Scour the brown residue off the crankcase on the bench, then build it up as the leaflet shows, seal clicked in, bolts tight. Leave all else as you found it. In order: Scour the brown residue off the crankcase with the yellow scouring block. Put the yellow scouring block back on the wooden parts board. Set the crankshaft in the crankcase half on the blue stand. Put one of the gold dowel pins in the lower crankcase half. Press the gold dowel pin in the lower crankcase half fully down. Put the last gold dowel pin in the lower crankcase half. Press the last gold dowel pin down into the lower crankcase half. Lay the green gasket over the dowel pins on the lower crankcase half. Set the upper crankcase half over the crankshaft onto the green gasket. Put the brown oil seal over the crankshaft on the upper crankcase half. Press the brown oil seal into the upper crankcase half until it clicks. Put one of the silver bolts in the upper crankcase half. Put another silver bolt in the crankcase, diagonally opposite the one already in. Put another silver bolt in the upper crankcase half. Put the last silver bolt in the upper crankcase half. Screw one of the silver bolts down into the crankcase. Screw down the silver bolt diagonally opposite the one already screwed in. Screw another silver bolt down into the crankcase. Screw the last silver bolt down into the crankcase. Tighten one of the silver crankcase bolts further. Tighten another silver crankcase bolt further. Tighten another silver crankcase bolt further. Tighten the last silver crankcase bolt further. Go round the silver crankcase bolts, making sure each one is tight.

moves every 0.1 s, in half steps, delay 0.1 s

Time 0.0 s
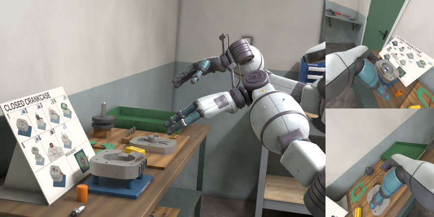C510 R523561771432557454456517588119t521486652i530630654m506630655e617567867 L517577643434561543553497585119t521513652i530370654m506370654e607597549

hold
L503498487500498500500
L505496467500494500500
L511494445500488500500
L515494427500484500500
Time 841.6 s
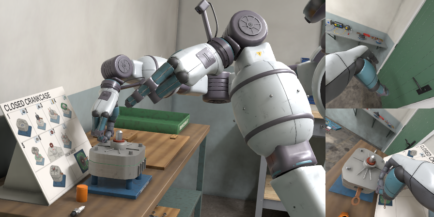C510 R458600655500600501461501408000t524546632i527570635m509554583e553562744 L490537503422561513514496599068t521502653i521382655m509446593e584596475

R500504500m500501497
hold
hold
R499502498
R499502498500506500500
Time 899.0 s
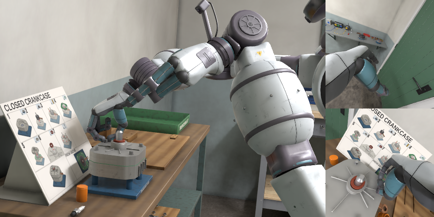C510 R458600657499600500400499501000t523545633i530568636m509556579e554540750 L490537503422561513514496599068t521502653i521382655m509446593e584596475

R500502496i494501500
Rt500499500i498501500
Rt500499500i499502500
Rt501496500i499505500
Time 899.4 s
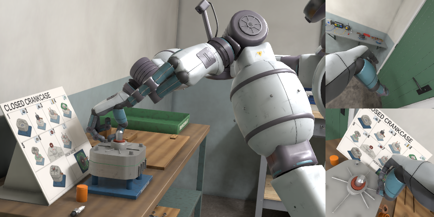C510 R458600656499600499400499501000t522543633i528570636m509556579e554540750 L490537503422561513514496599068t521502653i521382655m509446593e584596475

Rt501491500i498511499m500499506
Rt502490500m500500507
Rt501496500i499505500m500500507
Rt501501500m499500507
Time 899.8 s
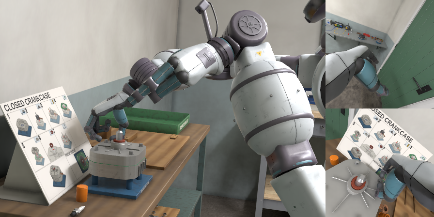C510 R458600656499600499400499501013t523534633i526580635m509556585e554540750 L490537503422561513514496599068t521502653i521382655m509446593e584596475

Ri500499500m499499506
R502500499m500499505
R503504496502500499500t500501500m500499503
hold
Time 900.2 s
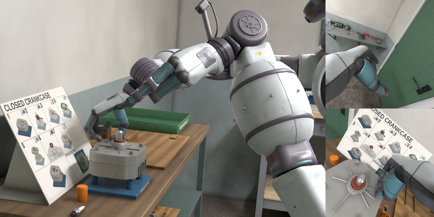C510 R458600656499600499400499501010t524537633i526579635m509555592e554540750 L490537503422561513514496599068t521502653i521382655m509446593e584596475

R501504497
R502502499499498498500
hold
R500502500
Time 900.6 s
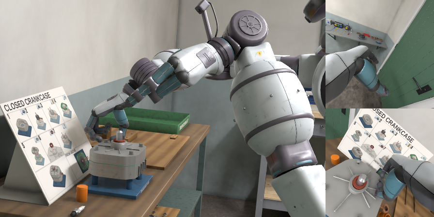C510 R459600656500600500400500500009t524537633i526579635m508554592e554540749 L490537503422561513514496599068t521502653i521382655m509446593e584596475

hold
R497500499
R497498499500498500500
R497496499501472502500
R497498499501438502500e521486525
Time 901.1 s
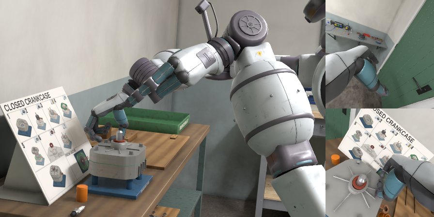C510 R458600656500600500400500498009t524537633i526579635m508554593e554541749 L490537503422561513514496599068t521502653i521382655m509446593e584596475

R498498501500420500500e521480525
R497496502498420501500
R497500499497426499500
R497502499497428499500
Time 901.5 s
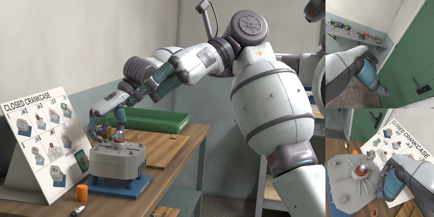C510 R458600655500600501415500448009t524537633i526579635m508554593e557538753 L490537503422561513514496599068t521502653i521382655m509446593e584596475

R497500499497428499500e491522489
R497500499498440501500
R497500499500476500500
R500502500500504500500
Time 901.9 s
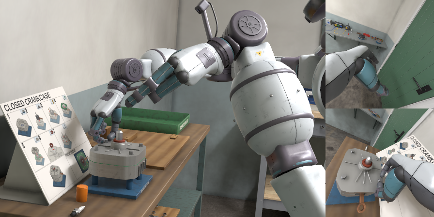C510 R458600655499600500445500417009t524537633i526579635m508554593e556542751 L490537503422561513514496599068t521502653i521382655m509446593e584596475

hold
hold
hold
hold
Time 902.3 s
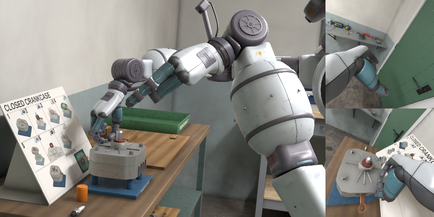C510 R458600655499600500441500419009t524537633i526579635m508554593e556542752 L490537503422561513514496599068t521502653i521382655m509446593e584596475

Rt500502500i500497500
Rt500504500i500495500
Rt500504500
Rt500504500i500495500
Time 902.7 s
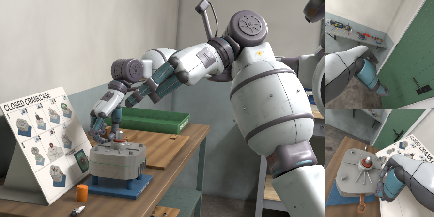C510 R458600655499600500441500419005t524539634i526576635m508554593e556542752 L490537503422561513514496599068t521502653i521382655m509446593e584596475

Rt500503500i500495500
Rt500503500i501495500
Rt500503500i501495500
Rt500500499i500499499
Rt501503498i501496498m500500499
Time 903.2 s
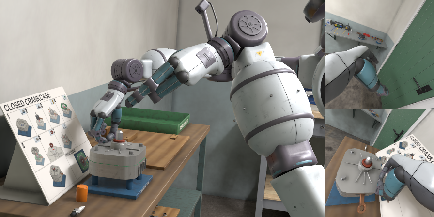C510 R458600655499600500441500419000t524543634i527570636m508554593e556542752 L490537503422561513514496599068t521502653i521382655m509446593e584596475

Rt501507496i501493496m500499496
Rt501509496i501491496
Rm500500496
Rm500500496
Ri502491495m500500496
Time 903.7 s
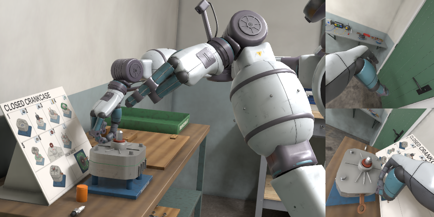C510 R458600655499600500441500419000t524544633i527570636m508554589e556542751 L490537503422561513514496599068t521502653i521382655m509446593e584596475

Rm500500496
Rm500500496
hold
Rm500500496
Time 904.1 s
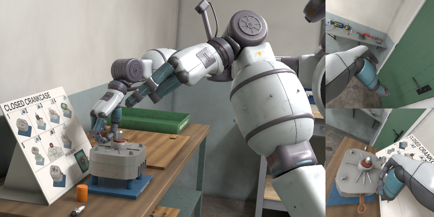C510 R458600655499600500441500419000t524544633i527570636m508554584e556542752 L490537503422561513514496599068t521502653i521382655m509446593e584596475

hold
hold
Rt501507497m500502498
hold
hold
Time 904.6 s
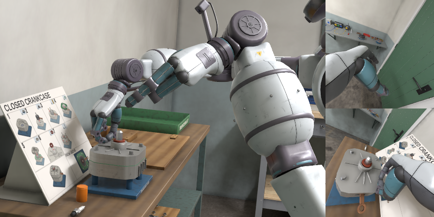C510 R458600655499600500441500419000t524544633i527570636m508555579e556542752 L490537503422561513514496599068t521502653i521382655m509446593e584596475

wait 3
Rt501506497i501495497m500500501
Rt500497500i501503500m500500503
Rt498495500i501505500
Rt495496500i504503500m500500503
Rt491501500i507500500m500500503
Rt490505500i510496500
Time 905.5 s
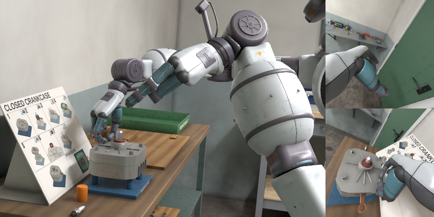C510 R458600655500600500441500419003t523541633i528573636m508556581e556542752 L490537503422561513514496599068t521502653i521382655m509446593e584596475

Rt492507500i507494500m500500502
Rt498507500i502493500m500500502
Rt504508499i496492498
Rt508509497i493490496
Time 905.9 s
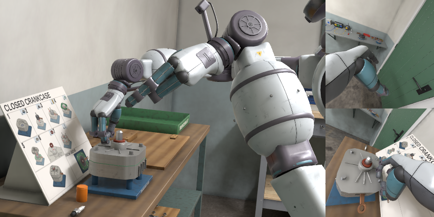C510 R458600655499600500441500419000t512547632i538568636m508556584e556542752 L490537503422561513514496599068t521502653i521382655m509446593e584596475

Rt509506498i495493497m500500501
hold
Rt509505497i497493495
Rt509506497i496493495m500500501
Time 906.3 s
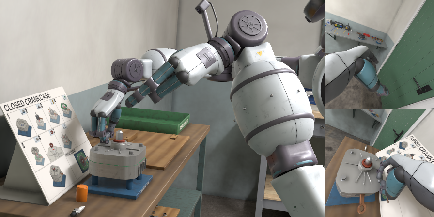C510 R458600655499600500441500419000t515549633i535567637m508556586e556542751 L490537503422561513514496599068t521502653i521382655m509446593e584596475

Rt509506496
Rt509506496i495493495
Rt510506496
Rt510506496
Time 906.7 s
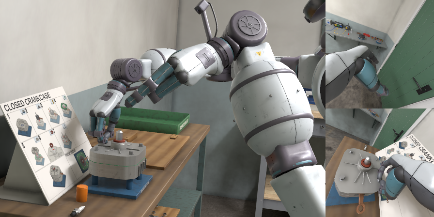C510 R457600655499600500441500419000t517548633i532568637m508556586e556542751 L490537503422561513514496599068t521502653i521382655m509446593e584596475

Ri499493496
Rt505496500i499502499
Rt503493501i500505500
Rt503492501i501506500
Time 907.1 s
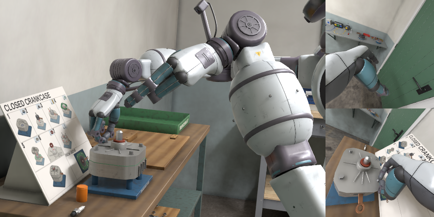C510 R457600656500600500441500419000t519548632i529569636m508556586e556542751 L490537503422561513514496599068t521502653i521382655m509446593e584596475

R505500497500500500500t499496500i503503500
Rt494500500i506500500
Rt491504500i508496500
Rt492506500i507495500
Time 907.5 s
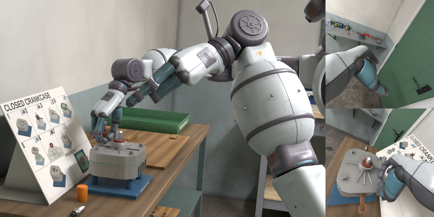C510 R458600655500600500441500419004t519541633i532574636m508556586e556542751 L490537503422561513514496599068t521502653i521382655m509446593e584596475

Rt496506500i503494500
Rt503507499i498493499
Rt507509498i494490497
Rt509509497i494491496
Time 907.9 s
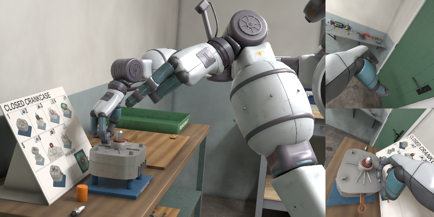C510 R458600655500600500441500419000t513548633i537567636m508556586e556542751 L490537503422561513514496599068t521502653i521382655m509446593e584596475

Rt509507497i495493496
hold
Rt509506497
Ri497493496
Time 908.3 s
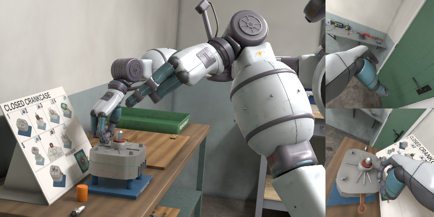C510 R458600655500600500441500419000t514549633i534567637m508556586e556542751 L490537503422561513514496599068t521502653i521382655m509446593e584596475

hold
Ri497493495
Rt508506496
hold
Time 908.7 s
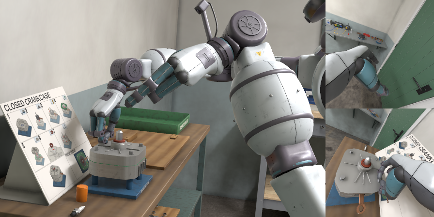C510 R457600655500600500441500419000t516548633i533568637m508556587e556542751 L490537503422561513514496599068t521502653i521382655m509446593e584596475

hold
Rt500497500i502501499
R506502499t498495500i504503499
Ri504503500
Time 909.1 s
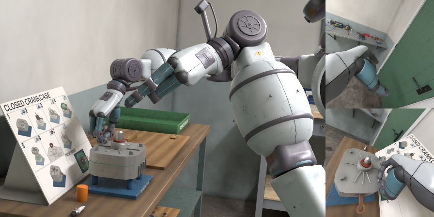C510 R457600655500600500441500419000t517548632i533568636m508556587e556542751 L490537503422561513514496599068t521502653i521382655m509446593e584596475

Rt497498500i503502500
Rt497501500i503499500
Rt496502500i502498500
Rt498503500i501497500
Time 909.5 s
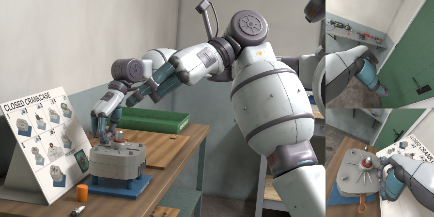C510 R458600655500600500441500419000t514544632i537571636m508556587e556542751 L490537503422561513514496599068t521502653i521382655m509446593e584596475

Rt502505500i498495500
Rt507508499i495492498
Rt509509497i494490496
Rt509506498i495493496
